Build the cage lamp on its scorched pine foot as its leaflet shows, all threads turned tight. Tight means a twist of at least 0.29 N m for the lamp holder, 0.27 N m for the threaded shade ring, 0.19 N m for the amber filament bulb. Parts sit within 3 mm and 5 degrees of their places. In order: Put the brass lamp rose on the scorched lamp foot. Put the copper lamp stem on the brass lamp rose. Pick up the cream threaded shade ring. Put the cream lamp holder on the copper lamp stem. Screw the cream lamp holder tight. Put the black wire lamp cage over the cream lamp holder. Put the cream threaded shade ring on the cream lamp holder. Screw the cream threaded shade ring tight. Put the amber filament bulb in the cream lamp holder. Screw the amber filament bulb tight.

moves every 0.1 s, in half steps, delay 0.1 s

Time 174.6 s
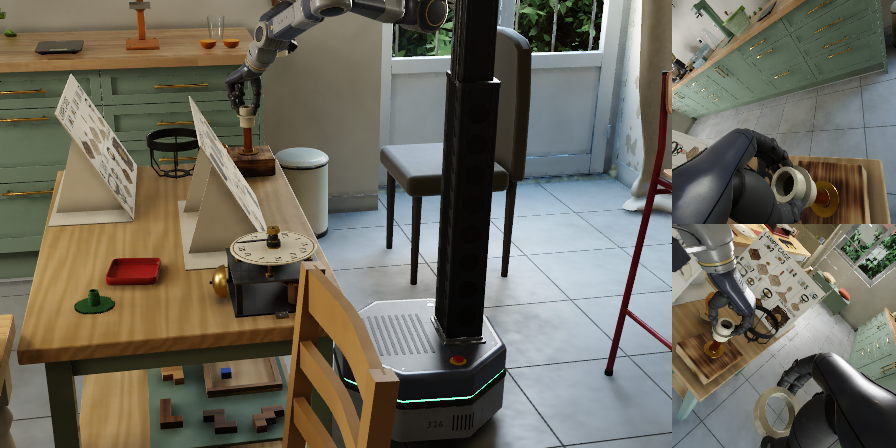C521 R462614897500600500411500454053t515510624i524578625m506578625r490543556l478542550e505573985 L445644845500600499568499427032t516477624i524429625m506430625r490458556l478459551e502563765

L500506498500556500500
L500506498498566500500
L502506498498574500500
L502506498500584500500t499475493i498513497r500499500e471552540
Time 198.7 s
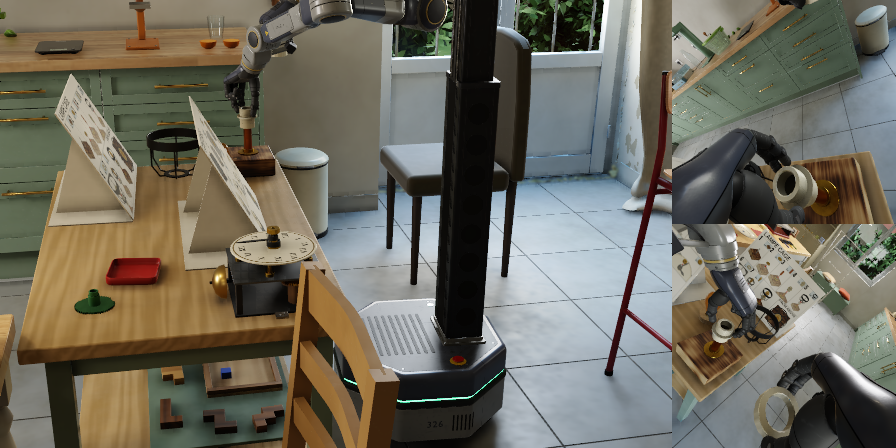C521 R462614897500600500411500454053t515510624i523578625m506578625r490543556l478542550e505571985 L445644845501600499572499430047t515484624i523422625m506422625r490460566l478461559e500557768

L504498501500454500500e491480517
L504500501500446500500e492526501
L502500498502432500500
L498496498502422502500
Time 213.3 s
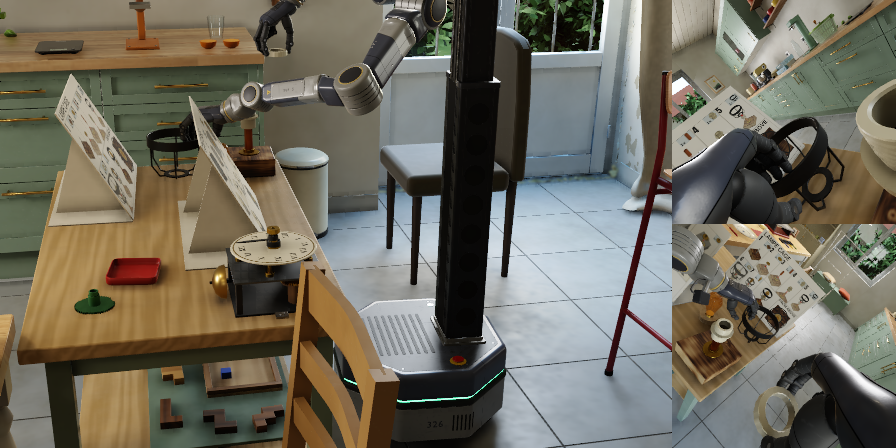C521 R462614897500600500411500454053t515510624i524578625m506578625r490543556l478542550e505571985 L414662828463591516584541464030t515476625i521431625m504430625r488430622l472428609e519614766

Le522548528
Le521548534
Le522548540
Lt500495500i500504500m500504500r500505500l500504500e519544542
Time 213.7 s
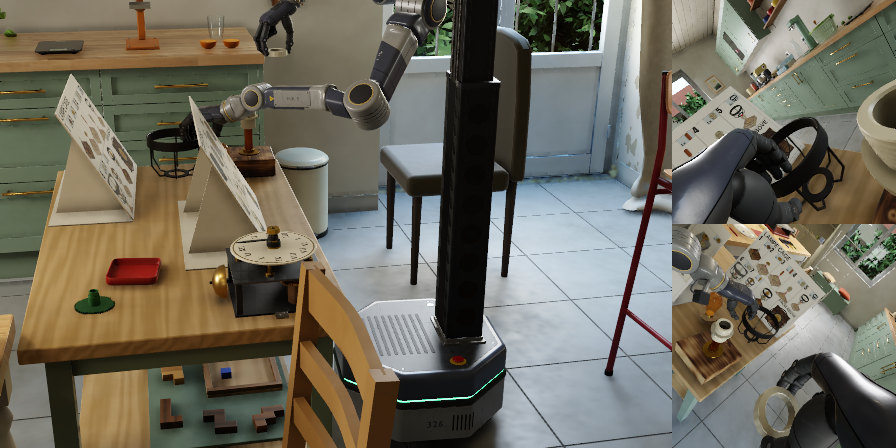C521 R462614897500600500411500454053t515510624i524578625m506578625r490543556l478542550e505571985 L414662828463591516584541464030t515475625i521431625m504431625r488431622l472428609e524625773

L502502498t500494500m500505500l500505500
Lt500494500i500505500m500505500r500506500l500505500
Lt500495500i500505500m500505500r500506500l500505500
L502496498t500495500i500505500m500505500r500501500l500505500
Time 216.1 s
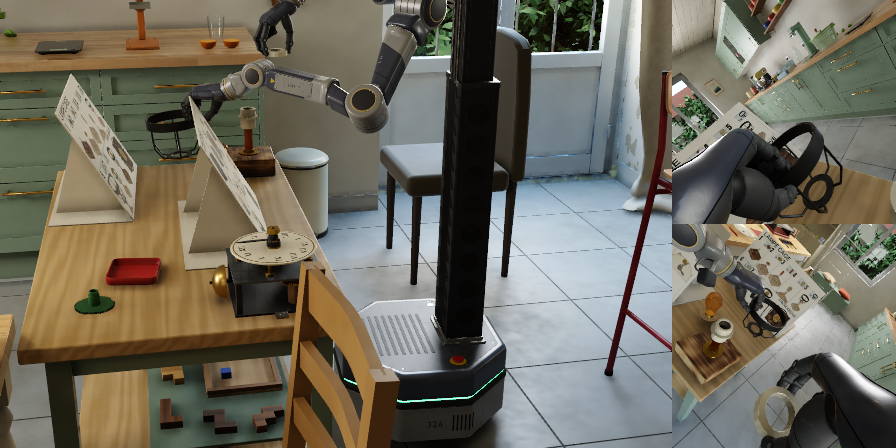C521 R462614896500600500411500454053t515510624i524578625m506578625r490543556l478542550e505571985 L416643833463591517583541463001t515461624i522444626m504445625r487437621l472443609e521624775

L520410552500508502500t501485495i498511496
L522412552500508500500
L524412551502510500500r500502499l501501500e458462497
L526412549502512502500i500512495e458456495
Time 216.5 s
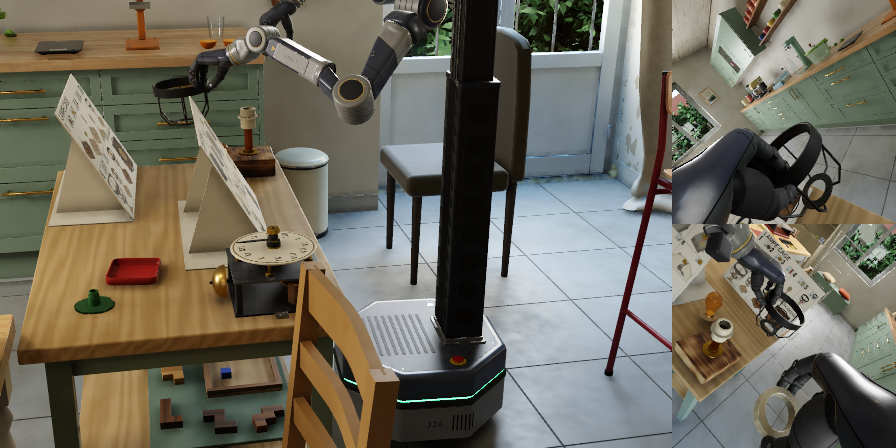C521 R462614897500600500411500454053t515510624i524578625m506578625r490543556l478542550e505571985 L421621846464591520580541456000t515460624i520444626m503445625r487438621l473445609e513617775

L529412547500514502500
L531412544502518502500
L535410536502520502500
L538408527502524500500
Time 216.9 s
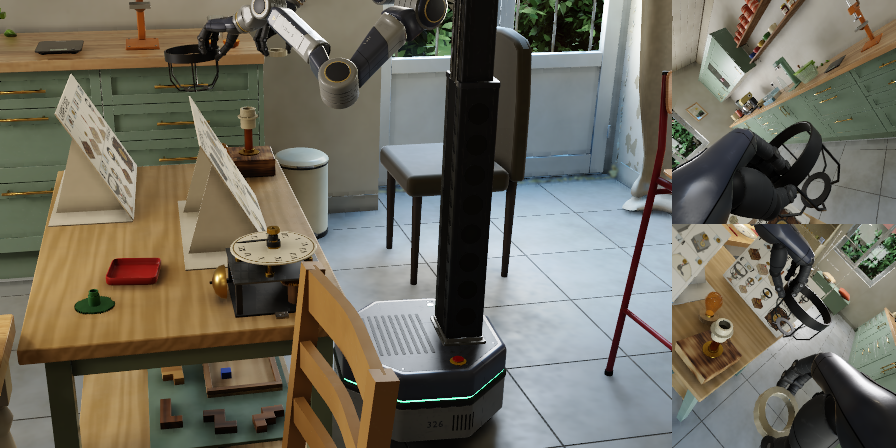C521 R462614897500600500411500454053t515510624i524578625m506578625r490543556l478542550e505571985 L428601856467591525573542446000t515460624i522444626m503445625r487439621l473445609e505607774

L543408511502528500500e478446486
L546412493502530502500e491452478
L546428465502532502500
L544450442504534503500
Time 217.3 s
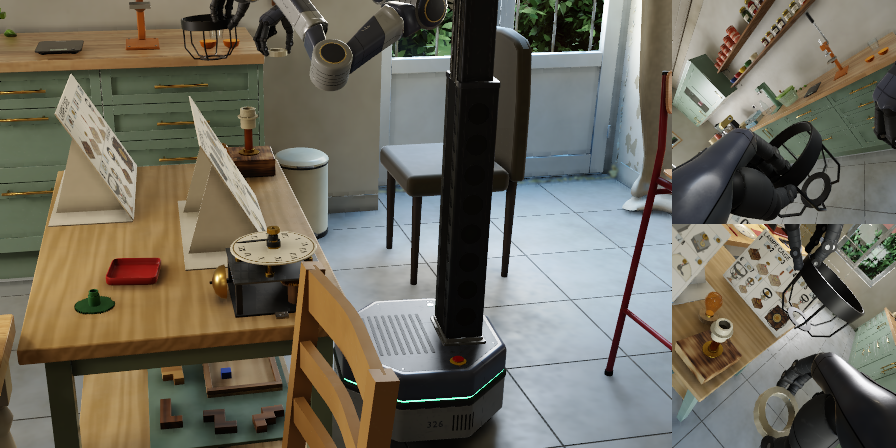C521 R462614897500600500411500454053t515510624i524578625m506578625r490543556l478542550e505571985 L436586854472591532560542432000t515460624i522444625m503445625r487439621l473445609e503597770

L536482427504536501500
L529508422502536500500
L523532425502534500500
L518550430504534501500
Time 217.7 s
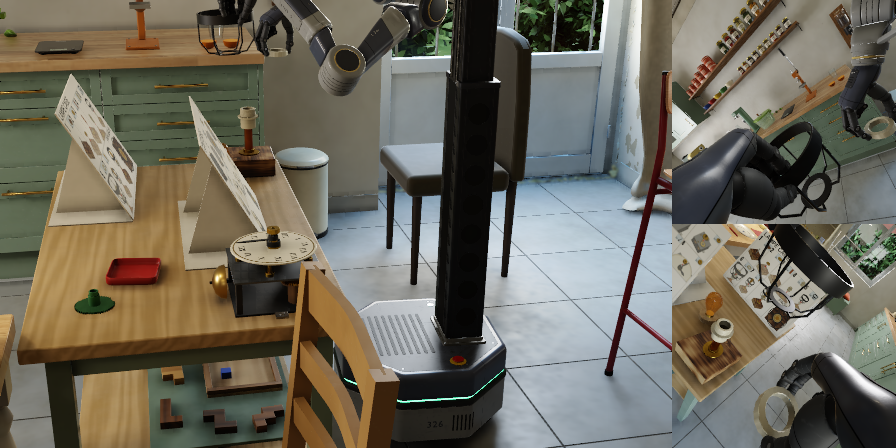C521 R462614896500600500411500454053t515510624i524578625m506578625r490543556l478542550e505571985 L444586839481590539540544419000t515460624i522444625m503445625r487439621l473445609e510603766

L512570439504534501500
L508582451502534500500e519532505
L506590464502532500500e513526508
L504588476502526500500
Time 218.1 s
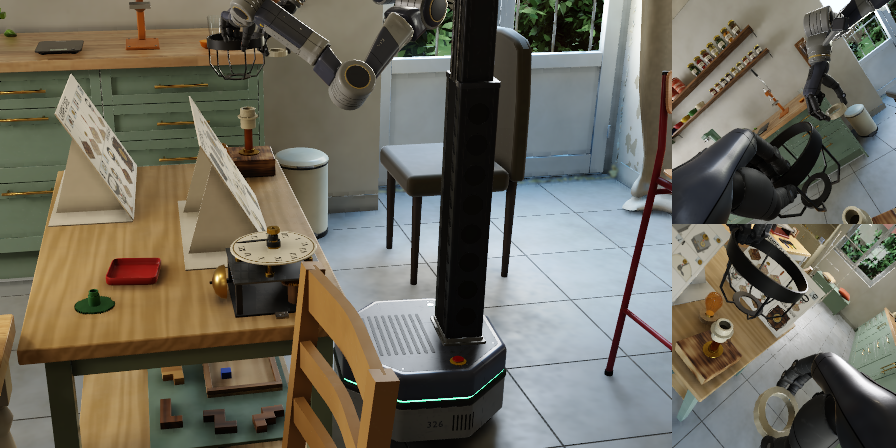C521 R462614896500600500411500454053t515510624i524578625m506578625r490543556l478542550e505571985 L446603828491589545517546413000t515460624i522444625m503445625r487439621l473445609e515611767

L504568488500518500500
L503546496500510500500
L502522500500504500500
hold
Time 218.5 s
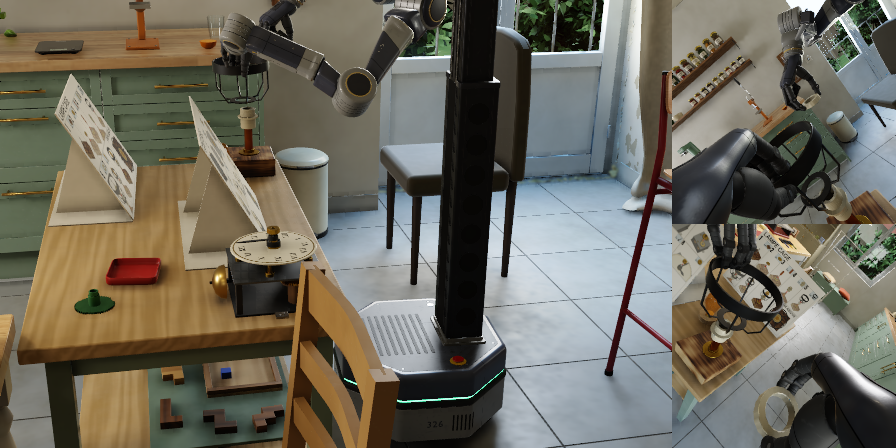C521 R462614897500600500411500454053t515510624i524578625m506578625r490543556l478542550e505571985 L446615827495588546509547412000t515460624i522444625m503445625r487439621l473445609e515614769

L504498501
hold
L504500499
L512504498500498502500
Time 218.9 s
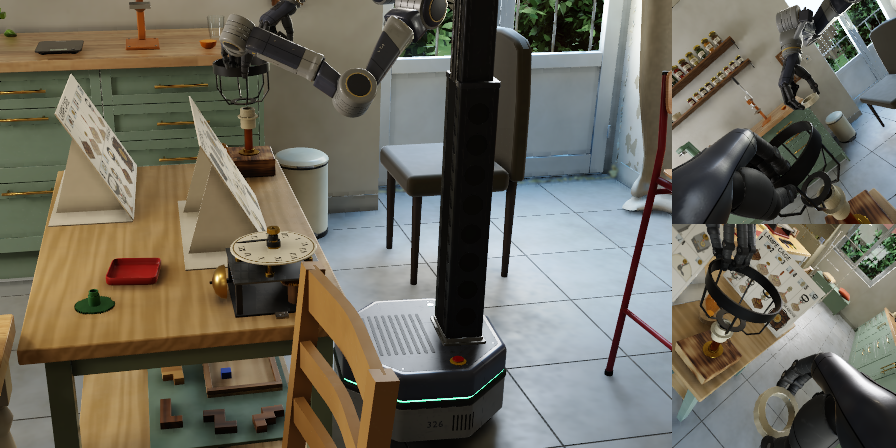C521 R462614897500600500411500454053t515510624i524578625m506578625r490543556l478542550e505571985 L446615826495589546510546412000t515460624i522444625m503445625r487439621l473445609e516614769

L523510498499496506500
L523514498499496506500
L519514497499498506500
L510510500t500487495i498512495m501505498
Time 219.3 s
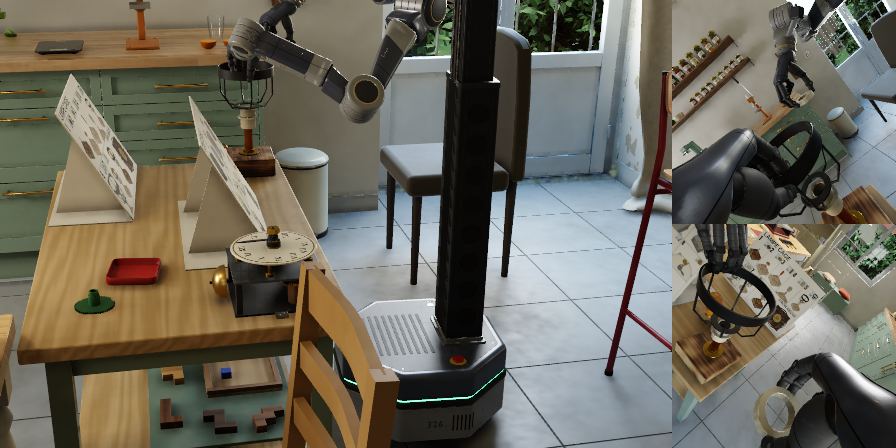C521 R462614896500600500411500454053t515510624i524578625m506578625r490543556l478542550e505571985 L450618826491589545510545411000t515460624i522444625m503445625r487439621l473445609e521619769

L504508501
L501508504
L501506504
L500508502500504500500
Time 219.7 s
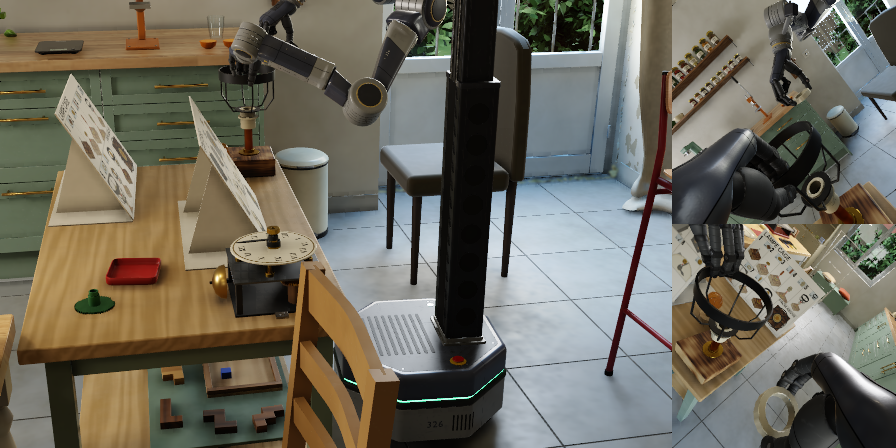C521 R462614897500600500411500454053t515510624i524578625m506578625r490543556l478542550e505571985 L450620827490589545510545411000t515460624i520444625m504445625r487439621l473445609e522620770

L498510502500508500500
L494510499502514500500
L490508496502516500500
L492508499500512500500
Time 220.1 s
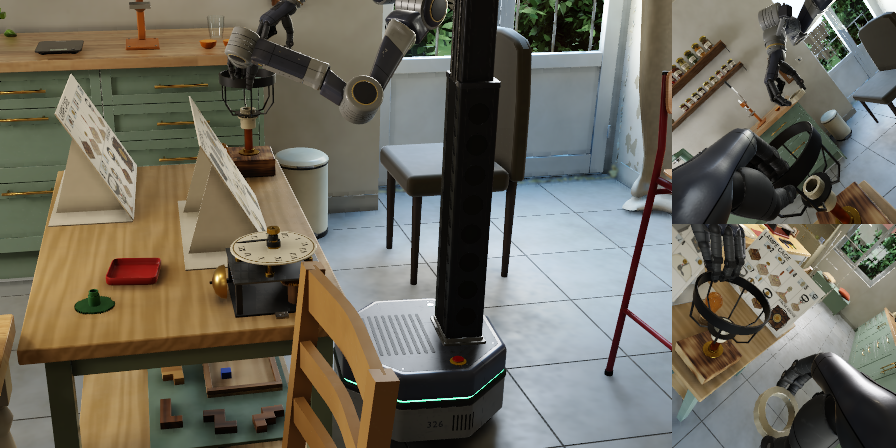C521 R462614896500600500411500454053t515510624i524578625m506578625r490543556l478542550e505571985 L448622826495589546501546411000t515460624i520444625m504445625r487439621l473445609e518618771

L498510500
L502506500
hold
hold
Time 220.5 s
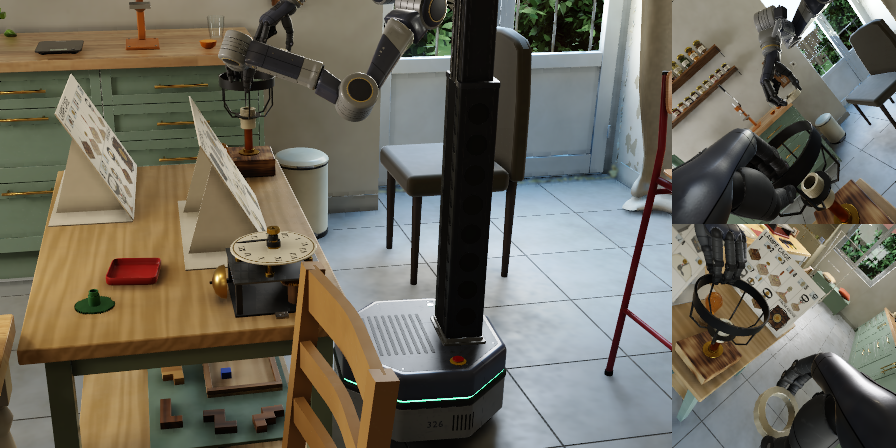C521 R462614896500600500411500454053t515510624i524578625m506578625r490543556l478542550e505571985 L448624826496589545499545411000t514460624i520444625m504445625r487439621l473445609e517617771

hold
R498484488500490500500 L502498500t501490497i500509497m500504498r500501500
R493468470500476500500 L502494500t500497499i500503499m500501499r500501500
R483466444500458500500 L502478500t500501500i500499500m500499500r500499500l500499500e493486491
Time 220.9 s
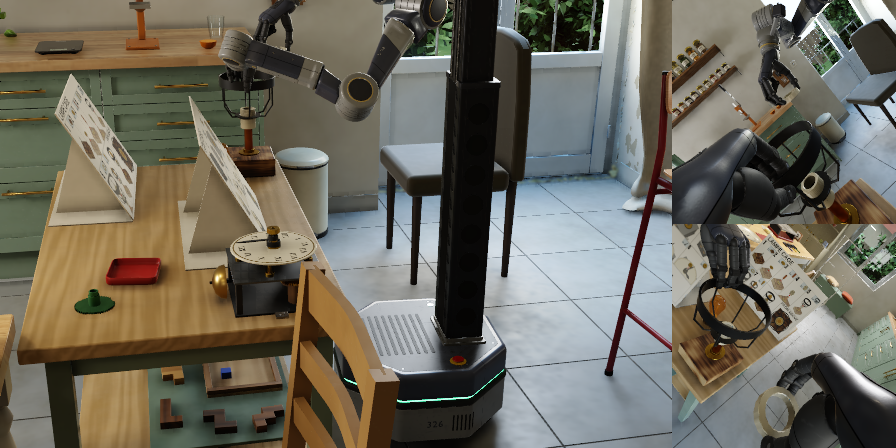C521 R461610893500600500415500447053t515510624i524578625m506578625r490543556l478542550e503570983 L448624826496589545500545411001t514461624i520444626m504445625r487439621l473445609e517617771

R477472421500442500500 L505460497500498500500t500502500i500498500m500498500r500498500l500498500
R474478415500430500500 L510452477494482499500t500503500i500497500m500497500r500496500l500496500
R475486417500422500500 L515454456488464498500t500504500i500496500m500496500r500495500l500495500
R479492421500420500500e433526426 L523466437483446495500t500512500i500489500m500488500r500490500l500488500
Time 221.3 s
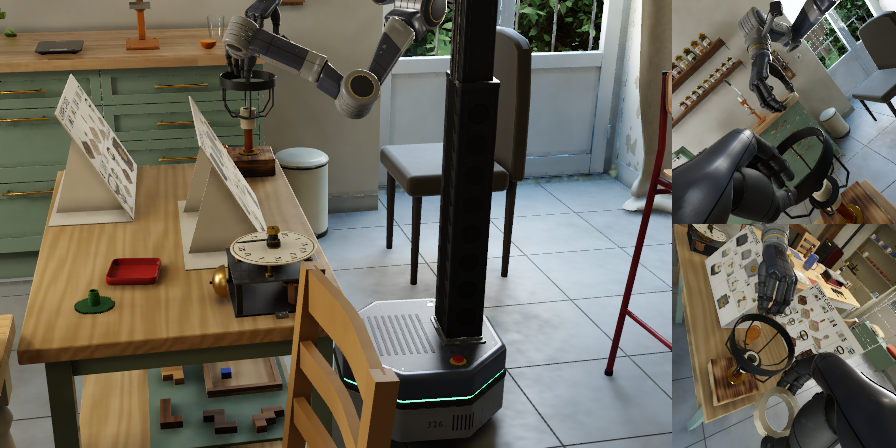C521 R455606876501600501453501412053t515510624i524578625m506578625r490543556l478542550e488573971 L449615821491591540513541410008t514464624i520440626m504442625r487435621l473441609e520615766

R480496424498420502500e437526417 L526480427477434490500t501519500i500483500m500486500r500483500l498481501
R477502421498420502500e439522405 L526492429478428488500t501525500i500479500m500476500r500477500l499478501
R475508419500422502500e438514382 L521500437480426485500t500522500i501480500r501482501l499478499
R473516417500430502500e449510378 L518504438483424481500t500514500m500485500r500489500l501486498
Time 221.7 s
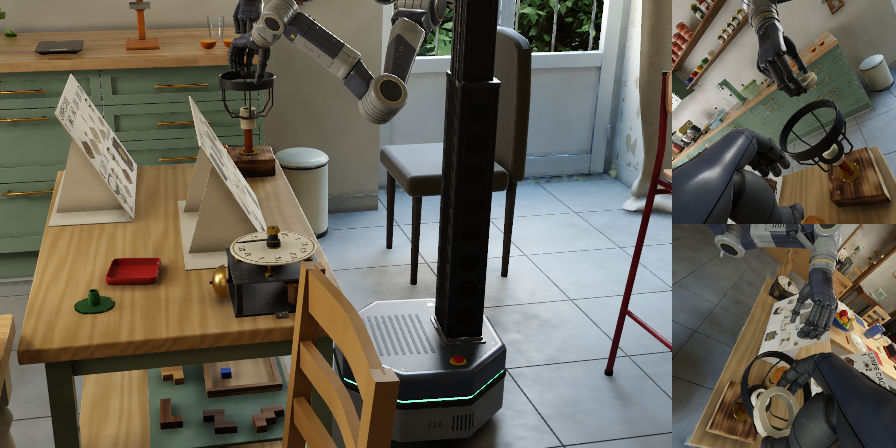C521 R449606858500600501512501401053t515510624i524578625m506578625r490543556l478542550e474577949 L454613805484597517562523425056t515489625i520417626m504418626r487411622l471416610e534616759

R475526421498442502500e463506382 L517508434483426479500r500498500
R484532449498462502500 L520518430487430478500r500502499
R493530479500480502500 L519526432493438479500
R498518498500492502500 L516530454496456485500r500501500
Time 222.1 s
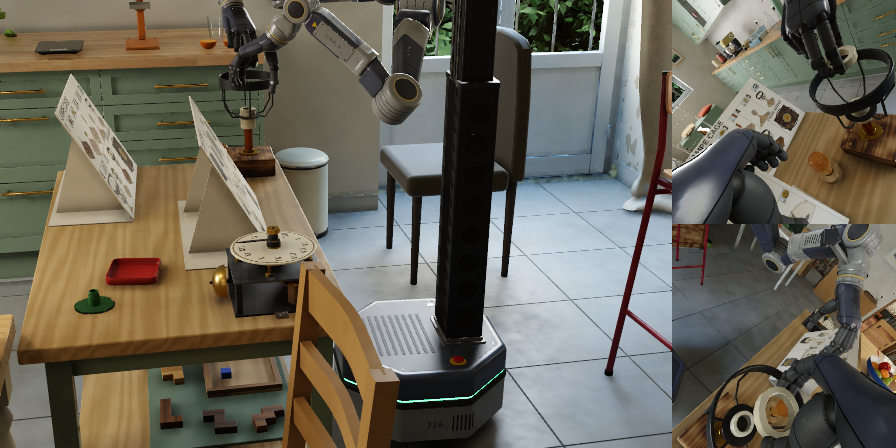C521 R445613845500600500543500410053t515510624i524578625m506578625r490543556l478542550e469579932 L458618787497600502595503470069t515496624i521411626m504411626r487410621l472409608e541614756

L508528477497474491500
L503518492497488495500
hold
hold
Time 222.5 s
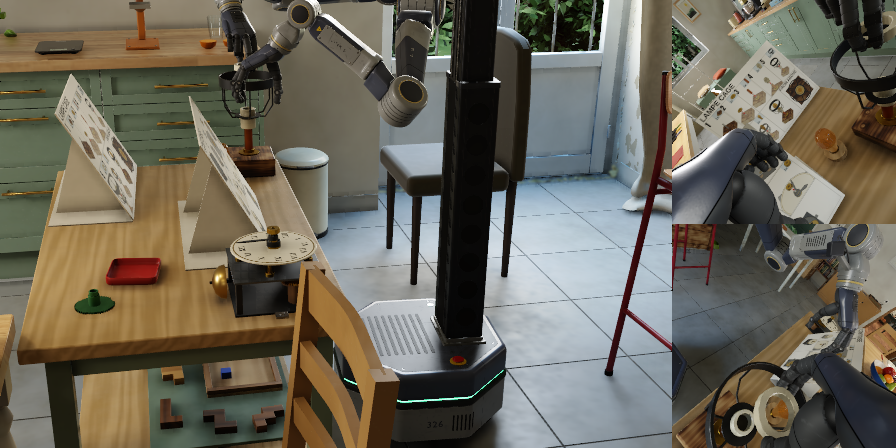C521 R445614845500600500543500410053t515510624i524578625m506578625r490543556l478542550e469579931 L459621785500600500598500478069t515496624i521411626m504411626r487410622l472409608e542616757

hold
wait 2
R501498504 L503498505
R501498506
L501498504
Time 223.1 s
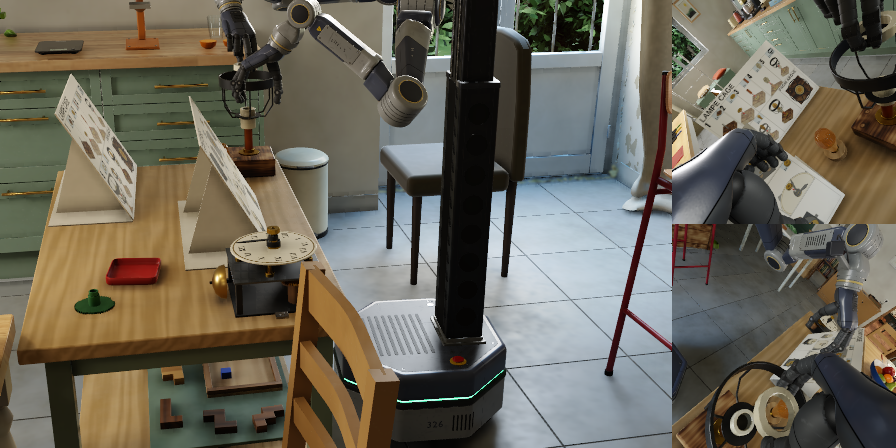C521 R445613846500600500543500410053t515510624i524578625m506578625r490543556l478542550e469579932 L459621785500600500598500478069t515496624i521411626m504411626r487410622l472409608e542616757

R504498503
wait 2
Li500499500l501501500
Lt500504500i500495500m501497500r500506499l501501501
Lt500509500i501491500m501492500r501528491l502516502
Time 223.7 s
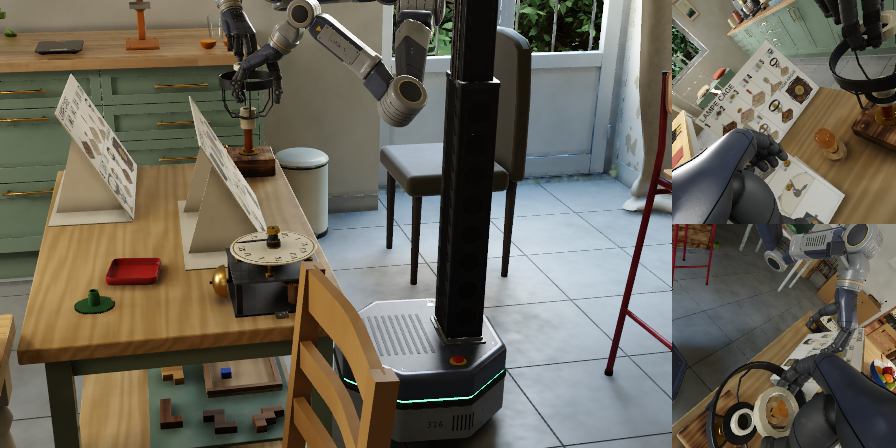C521 R445613846500600500543500410053t515510624i524578625m506578625r490543556l478542550e469579932 L459621785500600500598500478074t515498625i521408626m504409626r487414621l473411609e542616757

Lt500514499i502486499m502487500r502546469l505542492
Lt500512498i502491499m502486499r502540452l507550467
Li502493499r502520460l504530454
Li501497499m501495500l500508463
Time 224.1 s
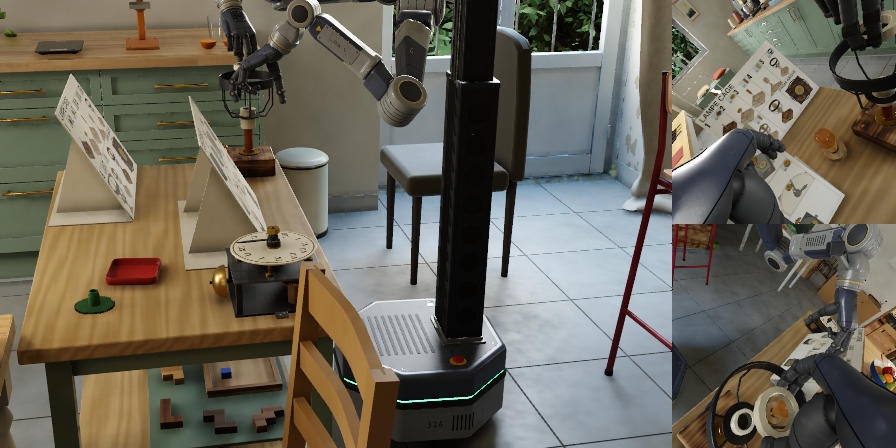C521 R445613846500600500543500410053t515510624i524578625m506578625r490543556l478542550e469579932 L459621785500600500598500478096t515511623i523396625m506395625r490460575l479463578e542616757

Ll499499482
Lt500501500r500500498l501500497
Lr500499496l501500498
Lr500500498
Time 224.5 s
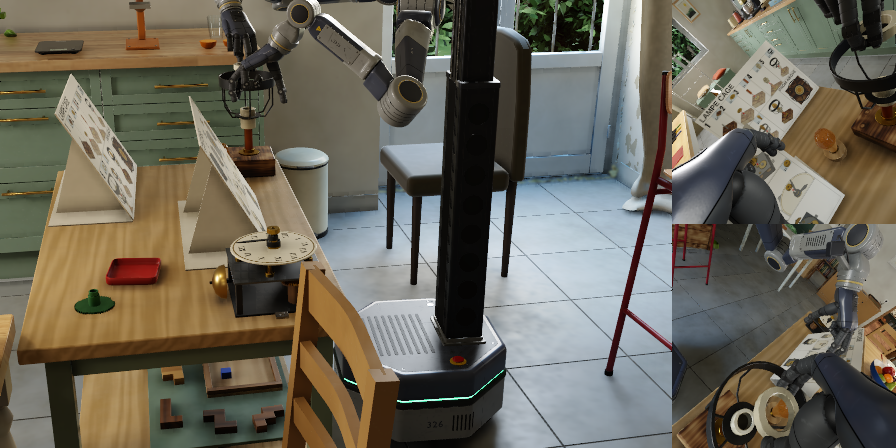C521 R445613846500600500543500410053t515510624i524578625m506578625r490543556l478542550e469579932 L459621785500600500598500478096t515512623i524394624m506393626r490460568l479461561e542616757

R504502501500498500500t500523497m500489497 Lt500489502i500510501m500506500r500499497
R507514497500492500500t500522497i499490498m500490497 Li500514501m500512500
R507526495502484498500t501521497 Li500507501m500511500
R505536497502474500500i499490499 Lt500495500i500505500m500504500
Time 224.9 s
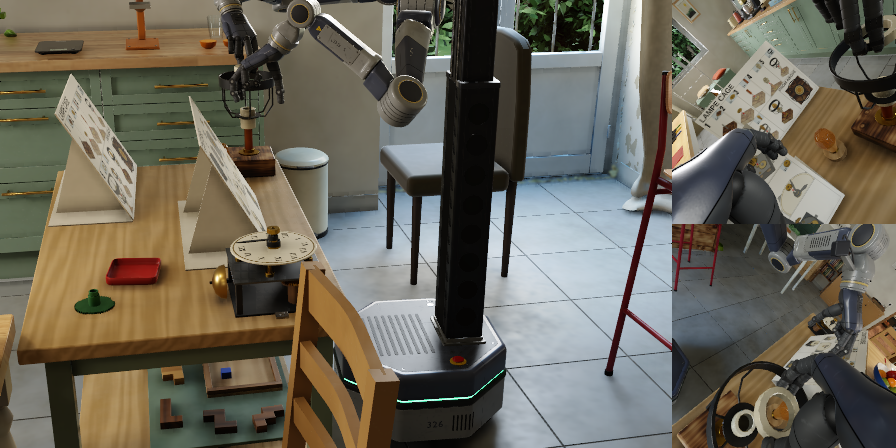C521 R446618845500600501551501414053t514510624i524578625m506578625r490543556l478542550e469581929 L459621786500600500598500478082t515502625i524405626m506404626r490460566l479461560e542616757

R504540499500468500500t502520498 Lt500496500m500505500
R504544503500468500500m500491498 Lt500499500i500499500m500500499
R504544503500466500500e500510464 Lt500495500i500501500m500504499l500500499
R502544502500466500500e502508462 Lt500499500i500501500m500501500
